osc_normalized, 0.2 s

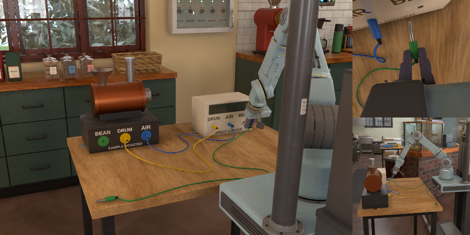R 612 -157 854, 44 0 -90, 0 -100 -1, 12. Camera -625 671 1344, 88 -36 -30, -38 -93 0

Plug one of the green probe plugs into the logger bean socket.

[0.011, -0.006, -0.012, 0.000, 0.000, 0.000, 1.00]
